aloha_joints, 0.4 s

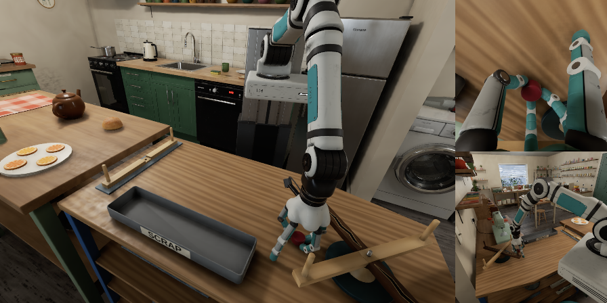R joints -9 59 85 0 36 -52, 645 95 18, -1 0 -100, 48 88 0, 30, tips 0 -23 145, 98 -32 141, 14 18 146, -13 19 146, -89 -29 145. Torso joints 822. Camera 1040 -64 510, -85 -10 -52, -15 99 4
[-0.159, 1.037, 1.479, 0.002, 0.628, -0.914, 0.19, 0.000, -0.023, 0.145, 0.098, -0.032, 0.141, 0.014, 0.018, 0.146, -0.013, 0.019, 0.146, -0.089, -0.029, 0.145, 0.822]

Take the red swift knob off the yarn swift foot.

[-0.160, 1.040, 1.476, 0.001, 0.628, -0.904, 0.22, 0.000, -0.026, 0.145, 0.097, -0.032, 0.142, 0.016, 0.021, 0.146, -0.015, 0.022, 0.146, -0.089, -0.029, 0.145, 0.822]
